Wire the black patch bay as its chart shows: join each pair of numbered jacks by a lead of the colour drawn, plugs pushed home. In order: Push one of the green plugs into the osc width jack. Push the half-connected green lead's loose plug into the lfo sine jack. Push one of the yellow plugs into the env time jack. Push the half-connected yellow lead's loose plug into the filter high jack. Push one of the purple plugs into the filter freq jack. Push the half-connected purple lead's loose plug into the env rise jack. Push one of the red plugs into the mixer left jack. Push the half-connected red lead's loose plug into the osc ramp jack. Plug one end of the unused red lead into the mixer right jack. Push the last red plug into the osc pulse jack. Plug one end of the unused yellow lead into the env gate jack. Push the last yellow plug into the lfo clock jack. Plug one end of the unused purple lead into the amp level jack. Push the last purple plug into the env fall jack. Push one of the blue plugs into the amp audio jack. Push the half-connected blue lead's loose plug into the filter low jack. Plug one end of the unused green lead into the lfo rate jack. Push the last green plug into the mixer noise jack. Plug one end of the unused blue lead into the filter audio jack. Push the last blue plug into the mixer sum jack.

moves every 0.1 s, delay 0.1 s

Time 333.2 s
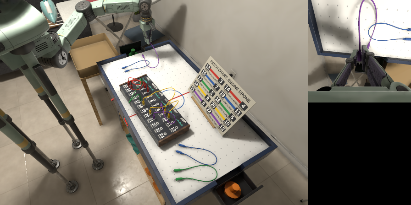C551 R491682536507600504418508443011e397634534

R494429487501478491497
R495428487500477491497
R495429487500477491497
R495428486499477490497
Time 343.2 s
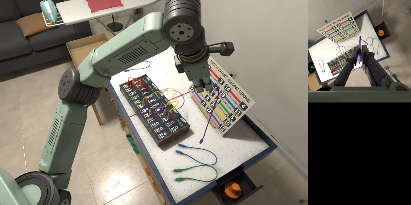C551 R537596346537591520506520402010e447600345

R514528499496491498500
R517534499496489497500
R520540499495487497500
R520544499494487497497
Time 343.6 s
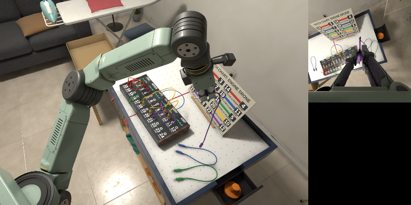C551 R542607346537591520518515403010e448605348

R518548499495488497497e505525513
R513551502496489496497
R506552507497491496500
R499552514498493495500
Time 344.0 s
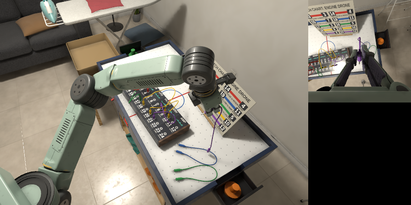C551 R550627346537590521536507407010e450614353

R492551522500496493500
R485551530502497492500
R479547536504498490500
R476546541505498489500
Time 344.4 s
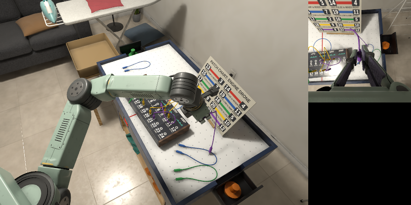C551 R547648354544587524543503410010e439627362

R476546542505498488500e447549512
R479548540506498487500
R484549533506499486500
R488549526506499487500
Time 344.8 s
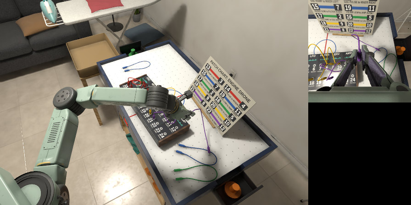C551 R538668371557576532546502411010e417647367

R493547518505499488500
R497543512504499490500
R500537507503499492500
R501527503502499495500
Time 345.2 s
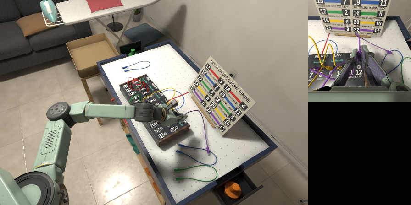C551 R534688380569562538548500412010e404668364

R501519501
R501510500
R501504500500500500500
R500501500
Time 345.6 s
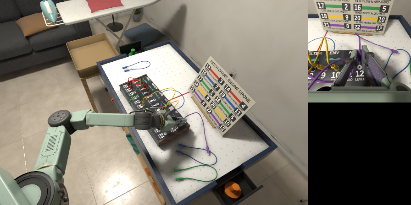C551 R535696380571558539548500413010e402676362

hold
hold
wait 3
R500499501
hold
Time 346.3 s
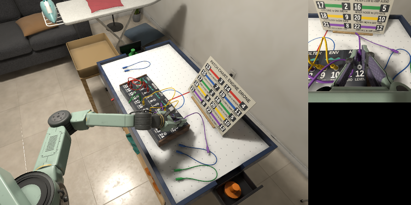C551 R535696380571558539548500412010e402676362

hold
hold
R503505500
R505509500
R500507498501500500500
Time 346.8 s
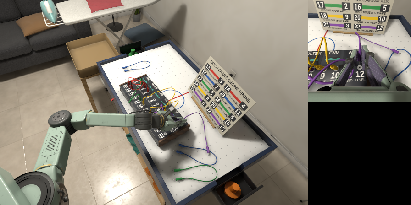C551 R535697381571558539548500412010e402676362

R493502496
R492502496
R496505498
R497506499
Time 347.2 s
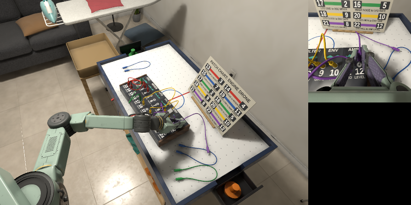C551 R534699379572557540548501412011e401678361

R496505498499500501500
R496504498496500506500
R496505498493500512500
R496504498492499516500
